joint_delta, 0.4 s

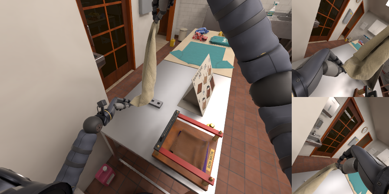R joints 93 3 -46 76 50 -76 24, 630 105 589, 36 28 -89, 71 54 45, 0, tips 16 40 124, 17 55 125, 7 45 63, -10 43 56, -22 41 51. L joints -9 16 3 125 28 -42 68, 523 202 218, 57 -74 -35, -79 -61 0, 0, tips 15 -38 125, 17 -52 126, 7 -45 63, -10 -43 56, -22 -42 51. Torso joints 795. Base. Head 14 45. Camera 129 20 689, 69 17 -71, 24 -97 0

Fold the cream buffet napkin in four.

R484499476453442524524500t501513495i501487495m500500500r500500500l501500501 L510595560556553372518500t501486495i502513495m500500500r500500500l500500500 B500500500
